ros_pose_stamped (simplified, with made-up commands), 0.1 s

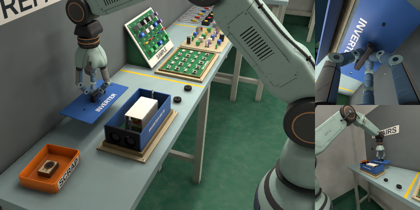R 558 -22 101, 0 0 -100, 100 0 0, 8, tips 0 -16 147, 6 8 143, -6 8 144. Base. Camera 48 700 613, 33 -77 -54, -92 -39 0
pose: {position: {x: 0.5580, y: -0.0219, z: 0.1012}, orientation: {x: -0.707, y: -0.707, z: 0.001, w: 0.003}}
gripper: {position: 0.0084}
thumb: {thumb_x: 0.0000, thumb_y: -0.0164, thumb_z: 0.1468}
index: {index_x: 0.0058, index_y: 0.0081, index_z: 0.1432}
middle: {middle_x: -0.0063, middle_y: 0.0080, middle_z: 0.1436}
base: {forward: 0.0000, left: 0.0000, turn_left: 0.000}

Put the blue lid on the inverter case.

pose: {position: {x: 0.5356, y: -0.0220, z: 0.1366}, orientation: {x: -0.707, y: -0.707, z: 0.001, w: 0.003}}
gripper: {position: 0.0000}
thumb: {thumb_x: 0.0000, thumb_y: 0.0022, thumb_z: 0.1375}
index: {index_x: -0.0060, index_y: -0.0030, index_z: 0.1343}
middle: {middle_x: 0.0057, middle_y: -0.0039, middle_z: 0.1346}
